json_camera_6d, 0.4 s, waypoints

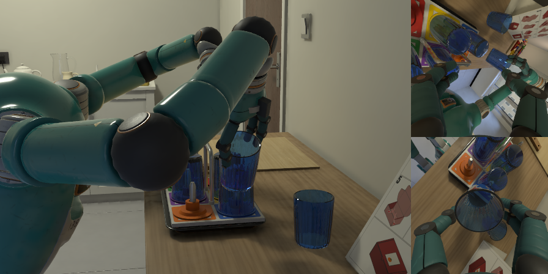R 66 22 953, -5 76 65, 62 -49 61, 69, tips 0 -44 145, 12 42 147, -12 41 147. L 34 -57 1169, 11 82 -57, 48 -54 -69, 81, tips 0 50 145, 12 -48 147, -12 -48 147. Base. Camera 436, -1 -97 -22
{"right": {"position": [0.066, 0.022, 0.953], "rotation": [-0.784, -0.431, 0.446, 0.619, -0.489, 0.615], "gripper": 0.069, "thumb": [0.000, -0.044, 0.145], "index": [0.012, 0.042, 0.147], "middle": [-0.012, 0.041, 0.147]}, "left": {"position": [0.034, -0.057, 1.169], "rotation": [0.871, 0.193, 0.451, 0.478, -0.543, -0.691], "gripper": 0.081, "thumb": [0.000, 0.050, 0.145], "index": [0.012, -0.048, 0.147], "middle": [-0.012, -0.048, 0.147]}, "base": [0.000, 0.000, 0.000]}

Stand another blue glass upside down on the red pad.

{"right": {"position": [0.052, -0.023, 0.993], "rotation": [-0.758, -0.625, 0.188, 0.647, -0.679, 0.347], "gripper": 0.054, "thumb": [0.000, -0.018, 0.141], "index": [0.012, 0.021, 0.144], "middle": [-0.012, 0.020, 0.144]}, "left": {"position": [0.025, -0.080, 1.170], "rotation": [0.786, 0.470, 0.402, 0.606, -0.715, -0.348], "gripper": 0.081, "thumb": [0.000, 0.049, 0.145], "index": [0.012, -0.049, 0.147], "middle": [-0.012, -0.048, 0.147]}, "base": [0.000, 0.000, 0.000]}
